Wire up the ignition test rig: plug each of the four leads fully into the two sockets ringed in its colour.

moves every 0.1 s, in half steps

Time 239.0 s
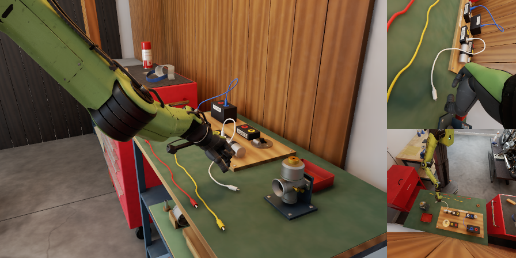C522 R522615444560575471521520596010t517529606i518565608m506543574r490540566e468542372

R456484510466486494500
R452486511466486497500
R449488511467486498500
R446490511467484501500
R449490511466484502500
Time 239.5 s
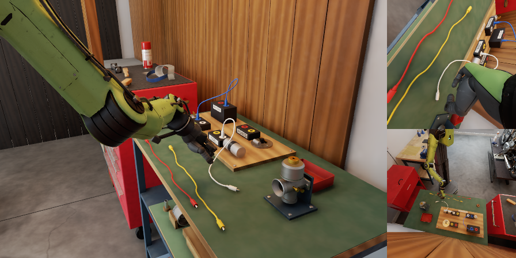C522 R510611447566563460508547588010t517529606i518565608m506543574r490540566e462546377

R451488510467484504500
R450486508467484507500
R448486507468484508500
R451484507468486508500
R454484504469486510500
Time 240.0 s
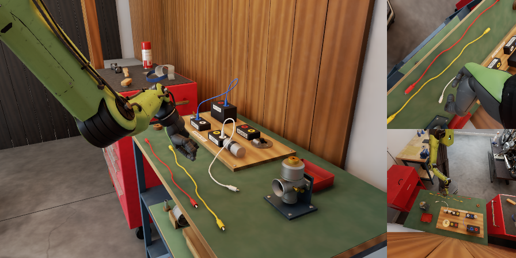C522 R497607448568555452493570571010t517529606i518565608m506543574r490540566e456551385

R459482503472486510500
R462484501475486510500
R469486500476488509500
R477488501482490507500
R487492500491496505500
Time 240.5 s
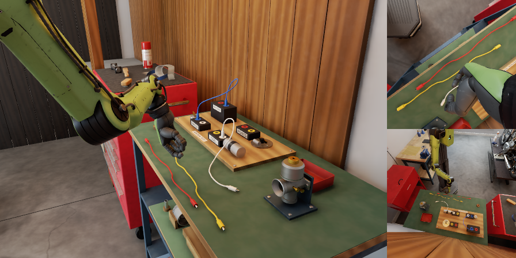C522 R489603448570551450480582554010t517529606i518565608m506543574r490540566e451552391

hold
R500500500
R500500500500500500500
R500500500
hold
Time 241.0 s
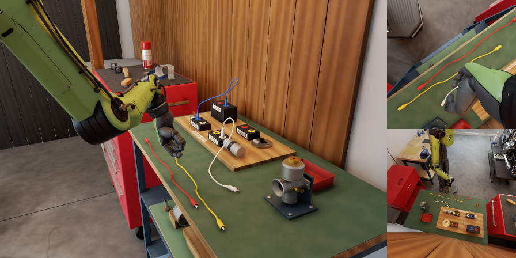C522 R489603448570551449479582554010t517529606i518565608m506543574r490540566e451553391

B500500496
B500500486
B500500470
B500500454
R502500496 B500500442
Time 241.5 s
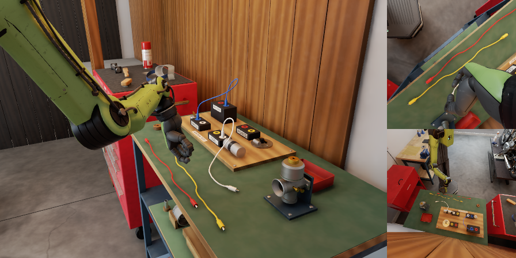C522 R496603436564551443485582555010t517529606i518565608m506543574r490540566e452553385

B500500433
B500500427
B500500424
B500500426
B500500432
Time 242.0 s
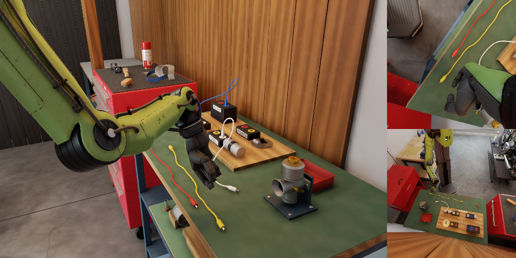C522 R510603400547551428500582557010t517529606i518565608m506543574r490540566e455553363

B500500441
B500500452
B500500466
B501500482
R500500503 B504500495
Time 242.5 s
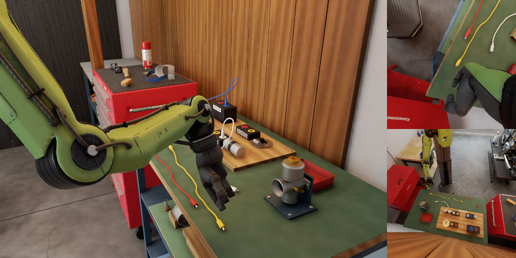C522 R513603381537551422507582557010t517529606i518565608m506543574r490540566e453553349

B514500501
R501500504 B528500501
B543500500
B553500499
B560500499
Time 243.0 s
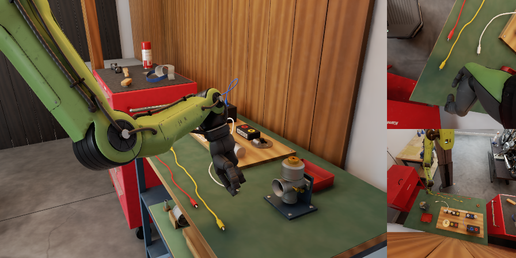C522 R524603398538551423507582557010t517529606i518565608m506543574r490540566e462553363

B564500499
B564500499
B560500500
B552500500
B542500500
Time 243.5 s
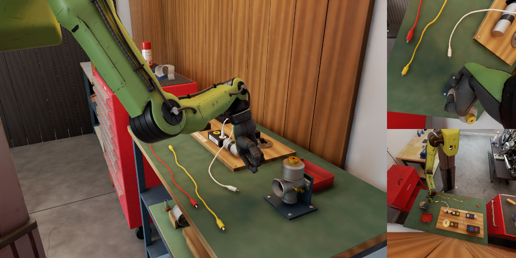C522 R541603424538551422507582557010t517529606i518565608m506543574r490540566e479553389

B529500500
B515500500
B504500506
B499500520
B499500539
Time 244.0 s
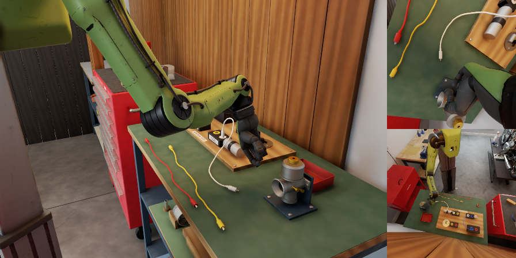C522 R543603432540551424505582557010t517529606i518565608m506543574r490540566e484553397

R499500506 B500500555
B500500565
B500500569
B500500569
B500500562
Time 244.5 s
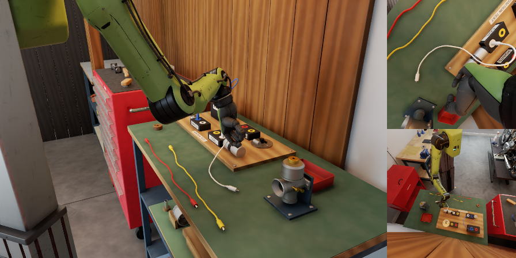C522 R534603466557551435492582557010t517529606i518565608m506543574r490540566e485553417

R499498498 B500500552
B500500536
B500500519
R502500499
R502500496
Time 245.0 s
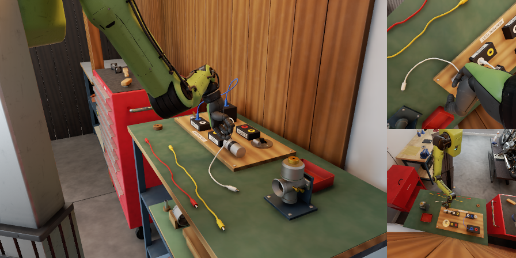C522 R529603479562551441487582556010t517529606i518565608m506543574r490540566e484553427

hold
hold
hold
R496502495494494502500
R491506489488486505500
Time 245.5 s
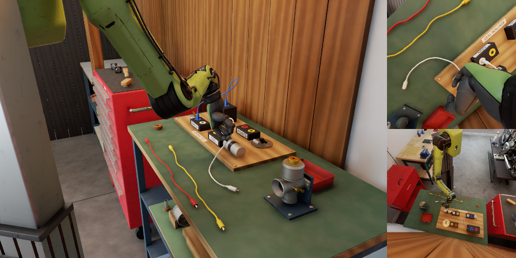C522 R529603477563550441484583553010t517529606i518565608m506543574r490540566e484553426

R489510483484478508500
R486510480481474511500
R485510479478472511500
R485512479479472512500
R486512477477472514500
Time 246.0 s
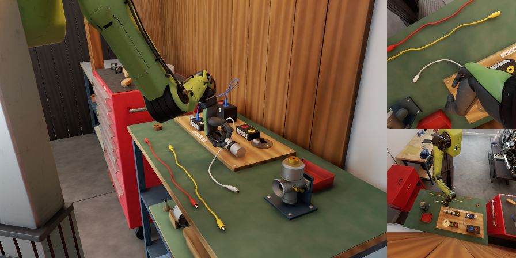C522 R525606473572547449466588532010t517529606i518565608m506543574r490540566e481554424

R488510476477472514500
R488510476477472514500
R487510475477472514500
R488510476479472515500
R490510475479472515500
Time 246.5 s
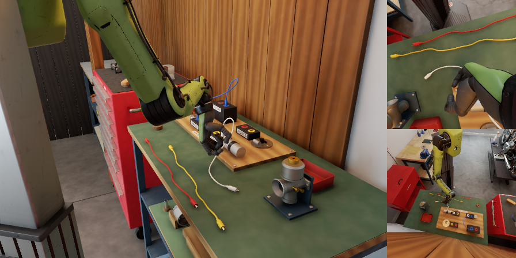C522 R523608467578547459450586503010t517529606i518565608m506543574r490540566e479555422

R490510475479472515500
R491510474479472515500
R491508474479472515500
R491508474480472517500
R492510475480472517500
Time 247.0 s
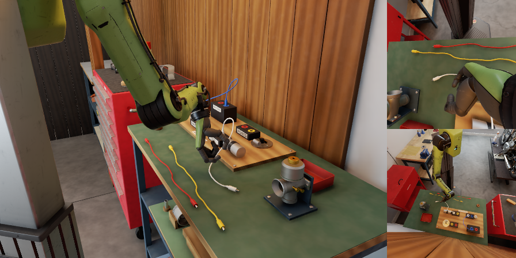C522 R520611460580552470441576473010t517529606i518565608m506543574r490540566e477556418

R492510475480472517500
R494510474478472518500
R494508474478474518500
R495510475478474518500
R495510475480474519500
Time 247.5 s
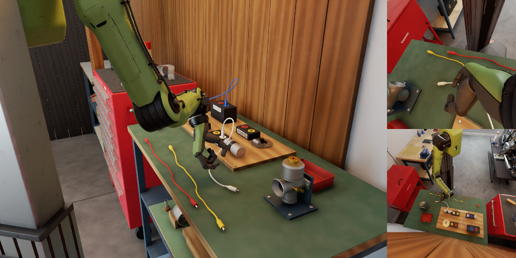C522 R519614454577560479440559446010t517529606i518565608m506543574r490540566e476556415

R496510477480474519500
R499512477478476521500
R501514479479476522500
R500514482479476522500
R500516484479478525500
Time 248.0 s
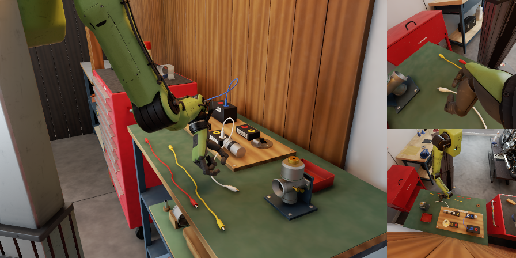C522 R518618449568571483445535424010t517529606i518565608m506543574r490540566e476556414

R503516487479480525500
R504518492479484525500
R505518493481486524500
R505516496484488521500
R503514497487492519500
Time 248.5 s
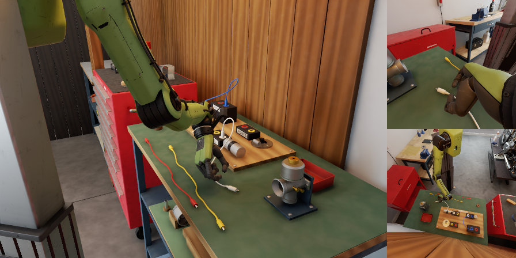C522 R518623447554581479451510413010t517529606i518565608m506543574r490540566e477556419

R502508499492496512500
hold
hold
hold
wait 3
R508504494494500505500
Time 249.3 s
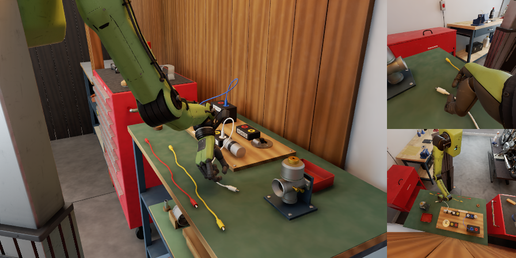C522 R518624447551583477452506413010t517529606i518565608m506543574r490540566e477556422

R516508484486502509500
R522514479485502510500
R523520478488504507500
R522526479
R516528484500502500500t500501500
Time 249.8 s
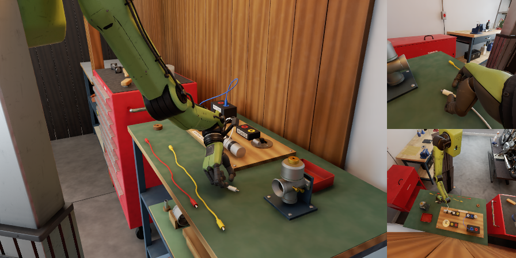C522 R523628441545583468450494414010t517529606i518565608m506543574r490540566e480554428

R508526491505502496500t500503499i500497499m500500499
R502522496506500495500t500502500i500498500m499500500
R500512500505500496500t501504499i501496499m500500499
Rt501507498i501493497m500500497r500500497
Rt500508498i501493497
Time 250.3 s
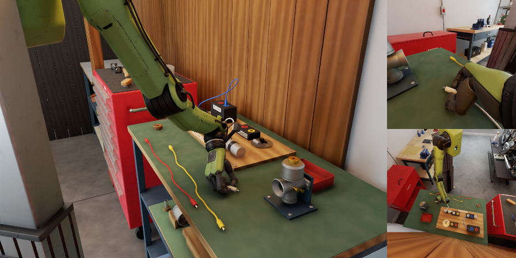C522 R525632440547583470449498414004t518533605i518561606m506543573r490540565e480554429

Rt500508497i501492497m500500497
Rt500507497i501493497m500500497r500500497
Rt501508497i502492497m500500497
Rt501508496i502491496m500500497
Rt501509496m500500497r501500497
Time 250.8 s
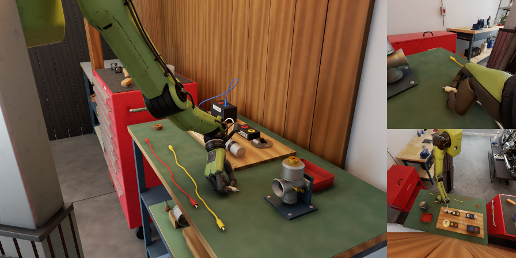C522 R524632440546583470449498414000t518537605i519559606m506543568r489541562e480554430

Ri501490496m500500497
Rm500500497
R500490497497500500500r500501497
R500476497494502499500
R503460497495504491500t500507497i501492496m500501498r500501497
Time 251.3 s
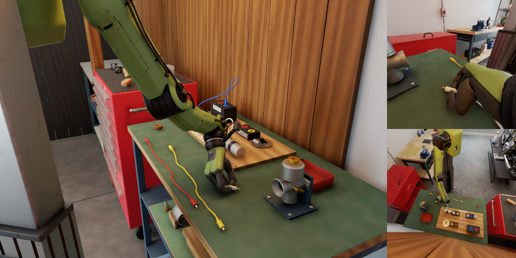C522 R524630440546583469449496414000t518537605i519559607m506543564r490542558e480554429

R504452502503506482500t501504498i501495497r500501498
R509452508510506474500i501496498
R517454517514508470500i501495497m500501500r500501499
R517464527518510472500t501506497i501494497
R511472538522512474500t501505497i501495497
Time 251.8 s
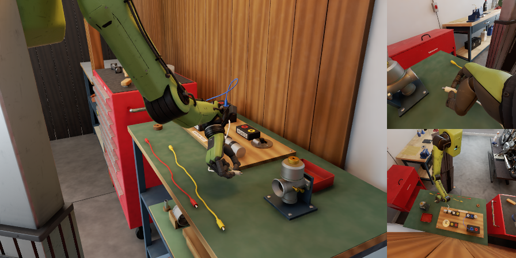C522 R528619444561574472445515418000t518537605i518559607m506545563r490543556e482554421

R501480546524512475500t500503498i500497498
R497484552525514477500
R492488556526516481500t500503499
R487488560527516483500t501504499i501496499
R486490561528516484500
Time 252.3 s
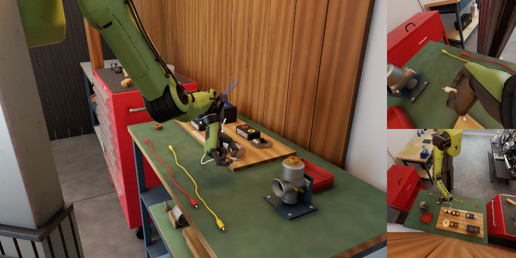C522 R527614457572566479440543432000t518536605i518559607m506545563r490543556e481554424

R486490561528516484500
R486490558528516487500
R487490553525514490500
R489494543521512491500
R492494535516510494500
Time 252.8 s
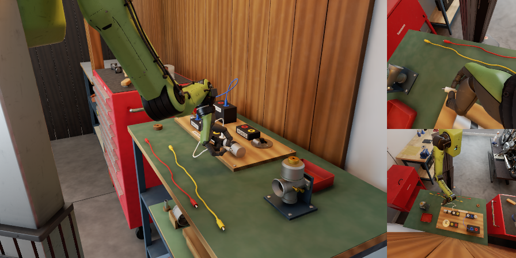C522 R525611472577562483439564453000t518537606i519559608m506545563r490543556e479555429

R495496519510506497500
hold
hold
hold
hold
B500500501
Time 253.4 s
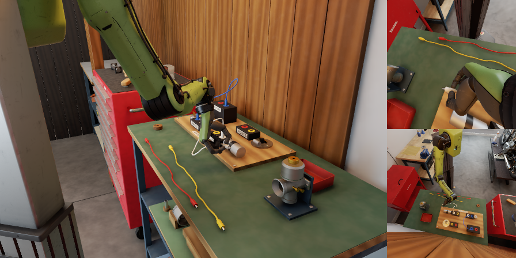C522 R524611474578561484439567457000t518537606i519559608m506545563r490543556e478555430

B500500509
B500500525
R497500503 B500500543
B500500557
B500500566
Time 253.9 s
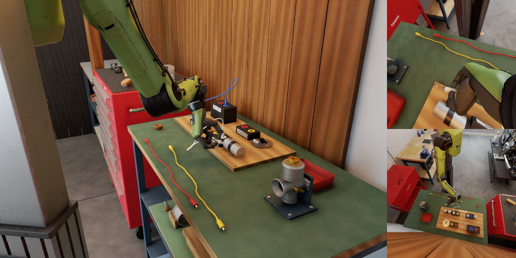C522 R517611487579561493444567451000t518537606i519559608m506545563r490543556e476555438

B500500570
B500500568
B500500560
B500500547
B500500531
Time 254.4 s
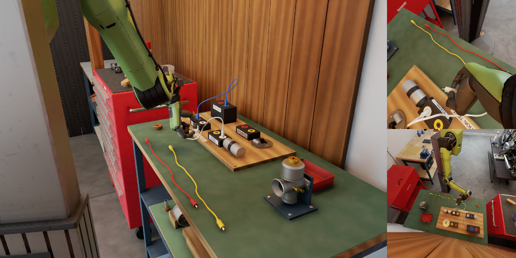C522 R496611512579561510456567440000t518537606i519559608m506545563r490543556e468555455

hold
R503500497
hold
hold
R498500501
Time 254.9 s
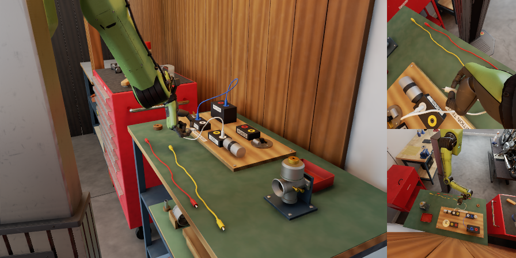C522 R495611514578561512458567439000t518537606i519559608m506545563r490543556e467555456

hold
hold
hold
R499498506507502499500
R497496513514504498500
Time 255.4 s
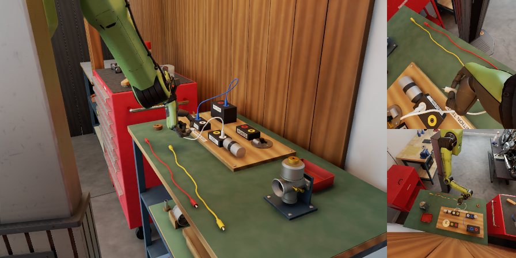C522 R495611514579561513457568440000t518537606i519559608m506545563r490543556e467555456

R494496518522504498500
R494494524524506498500
R495492525530508499500
R496490529534508498500
R495488528536508499500
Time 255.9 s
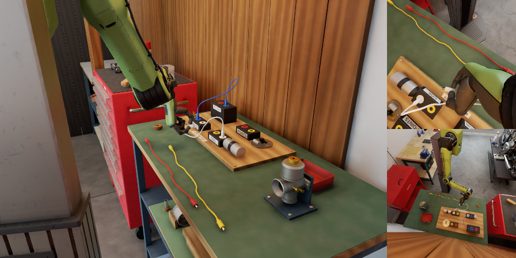C522 R494609521581555522456581461000t518537606i519559608m506545563r490543556e468555453

R496486529537508501500
R497486528538510502500
R499484527538510502500
R499482527537508503500
R500482526537508503500
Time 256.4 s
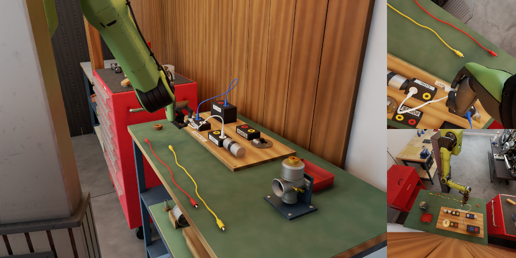C522 R493605528583547532453588493000t518537606i519559608m506545563r490543556e471555447

R502480524536508506500
R504480523536508506500
R506478523535508508500
R508476522536508509500
R509474524537506511500
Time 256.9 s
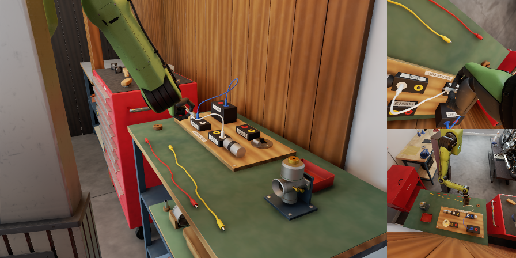C522 R495599535583540539449582525000t518537606i519559608m506545563r490543556e477553442

R511476522536506512500
R512474524534506513500
R514474523533506514500
R515474524534504516500
R518474524532504517500
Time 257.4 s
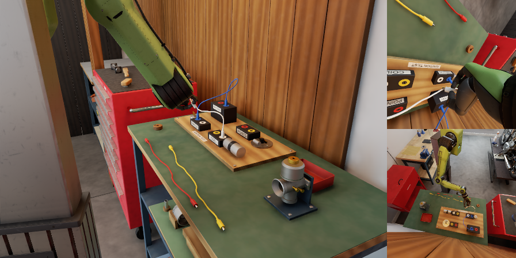C522 R498592541581536547442563551000t518537606i519559608m506545563r490543556e485549438

R519474526532504520500
R519478526531504521500
R521484529529502523500
R523490531526502525500
R523500531526504528500
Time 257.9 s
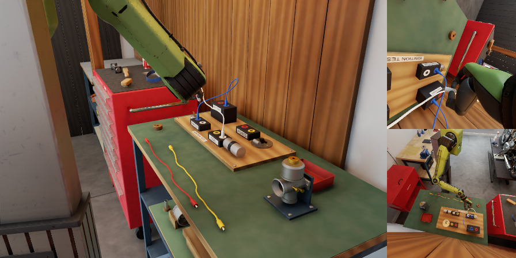C522 R503588549575538554434535567000t518537606i519559608m506545563r490543556e492543437

R523512531524504529500
R521538532521506529500
R517562530519508529500
R509578524513508525500t501506498i500495498
R501580517508508519500t501507497i500494497
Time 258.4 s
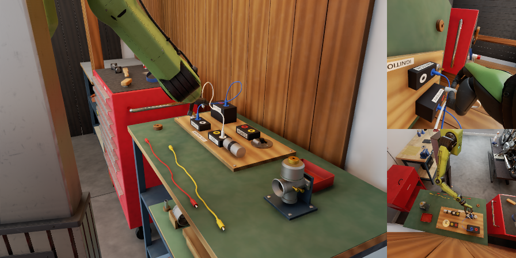C522 R508599556567547557433505574000t518537606i519559608m506545563r490543556e487547444

R495570509503506513500t501508496i501493496
R495554504t501505498i501495498
R497530500
hold
hold
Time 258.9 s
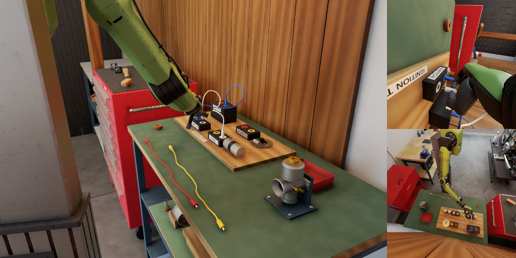C522 R507611558566550556435500576000t518537606i518559608m506545563r490543556e480550450

R499500498
hold
hold
hold
R500504500497504503500
